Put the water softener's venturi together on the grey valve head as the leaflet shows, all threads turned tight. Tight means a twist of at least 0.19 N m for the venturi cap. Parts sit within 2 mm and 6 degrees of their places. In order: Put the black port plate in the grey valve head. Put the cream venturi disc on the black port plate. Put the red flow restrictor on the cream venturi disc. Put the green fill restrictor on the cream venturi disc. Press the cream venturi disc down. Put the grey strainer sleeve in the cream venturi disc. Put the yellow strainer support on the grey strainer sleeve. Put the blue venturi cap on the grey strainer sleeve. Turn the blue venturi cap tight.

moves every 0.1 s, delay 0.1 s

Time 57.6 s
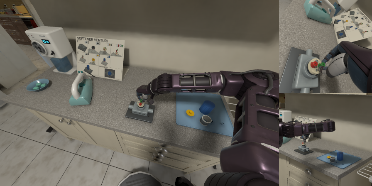C547 R502606338496600504425494565001t514529604i514549605m505538553r492536547l482535543e585550303

hold
hold
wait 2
Rt501508497i501492497
Rt500503499i500497499
Rt500499500i500501500
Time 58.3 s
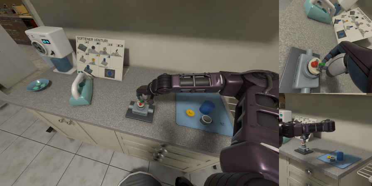C547 R502606338496600504425494566002t514529604i513550605m505538553r492536547l482535543e585550303

Rt500497500i500503500
Rt500495500i500505500
Rt499491500i499507500m500498503r500498502l500500502
Rt499491500m500499503r500499503l500499503
Rt499491500m500499506r500498506l500498505
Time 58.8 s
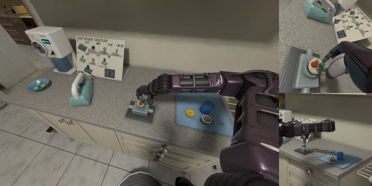C547 R502606338496600504425494566011t513523604i513557605m505536555r492535549l482534544e585550303

Rt499493501i500501500m500500506r500499504l500499503
Rt499495501l500500503
R499498499m500500504r500500502
R499491499t500502500m500500502
R499483499t500504500r500500502l501500501
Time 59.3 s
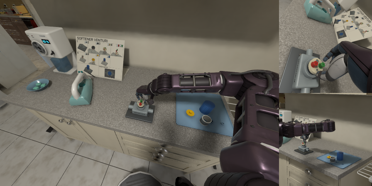C547 R502605338496600504425494566018t512516605i513558605m505536562r492534554l482534549e585550303

R499475498t500504500r500500502e503485497
R500472498e503482496
R500476498l500499501
R499483499t500501500
R499491499
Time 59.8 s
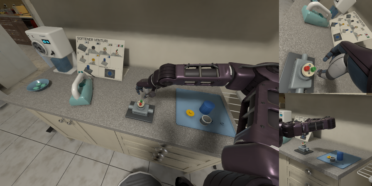C547 R503594337496600504425494566015t512520605i513558605m505536562r492534555l482533550e586543302

hold
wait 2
Rt500499500i500501500m500501501
Rt500493501i500509502m500501510
Rt500482501i503520501m499512529
Rt500474500i503523500m498531540
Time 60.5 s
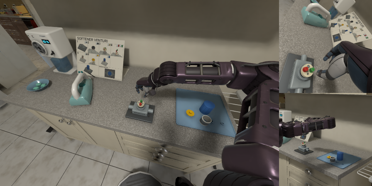C547 R503593337496600504425494566026t512514606i513568607m505537574r492534556l482532550e586543301

Rt500475498i505521498m500547532
Ri505513497m501542515
Rm502524502
Rm501511499
hold
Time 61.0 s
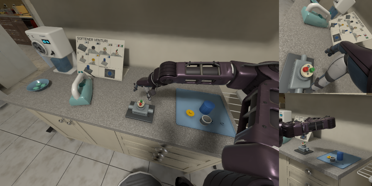C547 R503593337496600504425494566081t513490603i520586605m505588605r492534556l482532550e586543301

Rm500503500
hold
hold
R507498497500503501500t500510501i500493500m500491500
R517496494498506502500i500491500m500487500
R532498489496511504500
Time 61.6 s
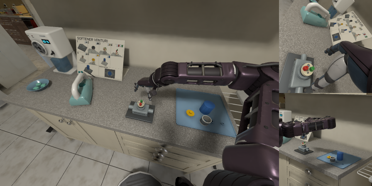C547 R508592336494600503429494570068t513498604i519578606m505580605r492534556l482532550e590544299

R544502486495516505500t500506500i500498499
R552505483493522508500t500506501
R555506482492527510500t500502500i500499500
R555507482493530511500
R553508483494530512500t500499500
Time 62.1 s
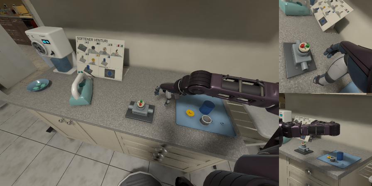C547 R535595327477597498468495595062t513502604i519576605m505577605r492534556l482532550e608551273

R551508483495531514500
R550508483496531514500
R549507483498530514500e507516432
R549508483500531514500e500519432
R549508482502531514500e493518434
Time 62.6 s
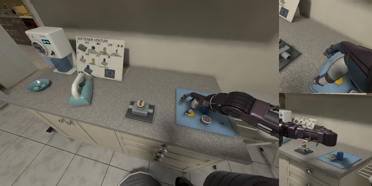C546 R559599320456589512519497598062t513502605i519576605m505577605r492534556l482532550e615560238

R550509481503531513500e487519436
R552509481505530513500e481521438
R553509481506529512500e476523445
R552510482506526509500
R548512484505522507500e480511466
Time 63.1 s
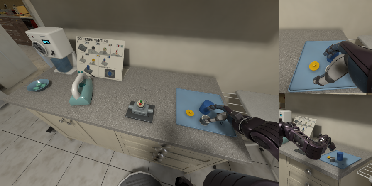C546 R586603311451575545567499575062t513502605i519576605m505577605r492534556l482532550e605571208

R536516491504516505500e488505481
R522519497503510503500e495503493
R508518502e499505501
R500515504500502500500e501506504
R496508503
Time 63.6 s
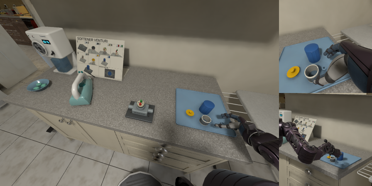C546 R597612310456570556578500562062t513502605i519576605m505577605r492534556l482532550e601573203

hold
hold
R499499501
R498501502
R495507506e503502507
R492514511e505506512
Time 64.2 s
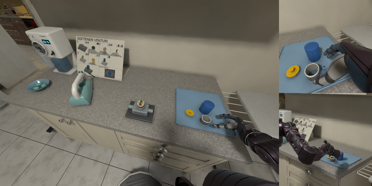C546 R596613311456570556578500562062t513502605i519576605m505577605r492534556l482532550e602574205

R488520515e503516517
R487522517499499499500e500524518
R488518515e499521515
R491513510
R494506505
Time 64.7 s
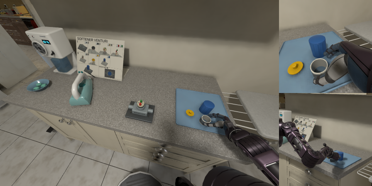C546 R591623317456571555578500563062t513502605i519576605m505577605r492534556l482532550e602584212

hold
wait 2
R499500501
Rt500504500i500495500m500495500
hold
R499500500t500504500i500495500m500495500
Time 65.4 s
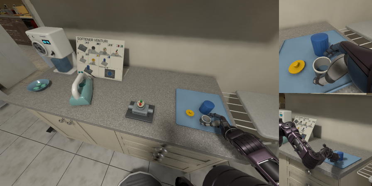C546 R591623318456571555578500563056t513505605i519572605m505573605r492534556l482532550e602584213

Rt500504500i500495500m500495500
Rt500504500i500495500m500495500
Rt500504500i500495500m500495500
Rt500504500i500495500m500495500
Rt500504500i500495500m500495500
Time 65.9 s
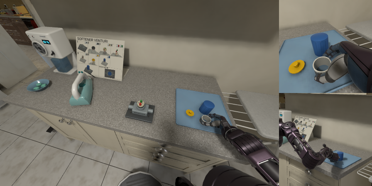C546 R591623318456571555578500563044t513510605i519566605m505566605r492534556l482532550e602584213

Rt500499500i500498500m500495500
Rt500501500m500499500
Rt500508499i500497499m500498499r500500499l500500499
Rt501515498i500494499m500497499r500500497l501500498
Rt501517498i500493499m500494499
Rl501501498
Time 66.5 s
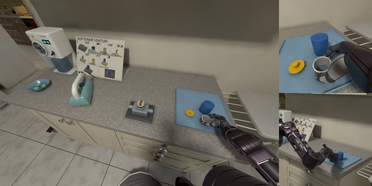C546 R591623318456571555578500563041t513511604i520564605m505564605r492534554l482532549e602584213

Rt501516498i499490499m500492498r500500498l501500498
Rr500500498
Rr500500498l500500498
hold
Ri499491498r500500498l500500498
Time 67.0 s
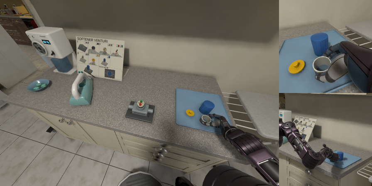C546 R591623318456571555578500563040t513511605i520563606m505564605r492534550l482533545e602584213

R498500501
R498500502
Rr500501498l500501499
hold
hold
R495492501500499500500
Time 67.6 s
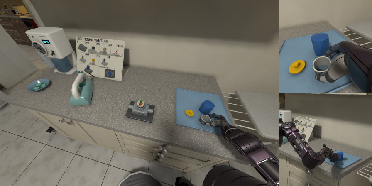C546 R590623318456571555578500563040t513511605i520563605m505564605r492535548l482534544e602585213

R489483502500497500500
R475478506500494500500r499501499l500501499
R461477509500491500500
R450478512500487500500
R445480513500484500500
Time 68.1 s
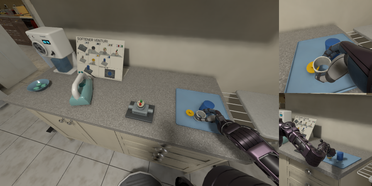C546 R575613321449571549569500573040t513511605i520563605m505564605r491535547l482535543e606581220

R443482514500482500500
R443482514500481500500e517476550
R443483514500480500500e517460559
R442483513500479500500e511449567
R442483513500480500500e501452569
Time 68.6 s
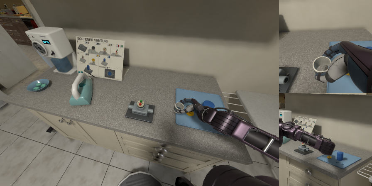C546 R543603328435571526537499593040t513511605i520563605m505564605r491535547l482535543e614565248

R441484513500480500500
R441483514500481500500
R441483514500482500500
R443484512500484500500e474485553
R447487511500487500500e472491546
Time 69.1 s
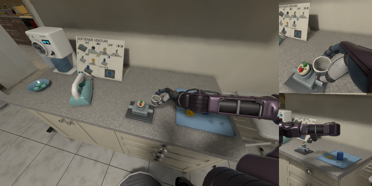C547 R516595333430571506508500600040t513511605i520563605m505564605r491535547l482535543e604549281

R458496508500491501500e474496536
R470505506501495501500e480498526
R485511503501498500500
R495513500
R500508499500500500500
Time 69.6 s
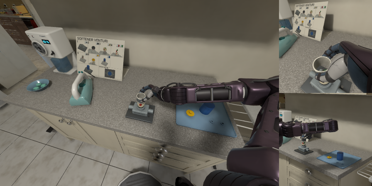C547 R502598336430571499499500600040t513511605i520563605m505564605r491535547l482535543e595549294

R500503499
hold
hold
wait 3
R500499498
hold
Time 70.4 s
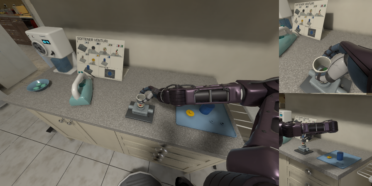C547 R503599336430571499499500600040t513511605i520563605m505564605r491535547l482535543e595549294

Rt502516497r500501500
hold
hold
R498501500
R498503499
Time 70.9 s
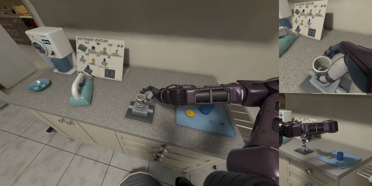C547 R502599336430571499499500600040t513511604i520563605m505564605r491536547l482535543e595549294

R498505499
R499505499
R499505500
R499505500
R499505499
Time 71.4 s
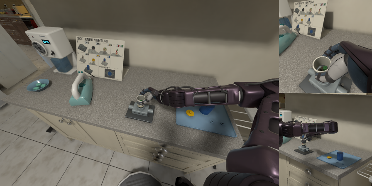C547 R502602336430571499499500600040t513511604i520563605m505564605r491536547l482535543e595551294

R499505499
R499505499
R499505499
R499505499
R499505499
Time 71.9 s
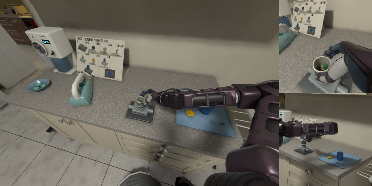C547 R502604336430571499499500600040t513511604i520563605m505564605r491536547l482535543e595553294

R499505500
R499505500
R499505499
R499505499
R499504499
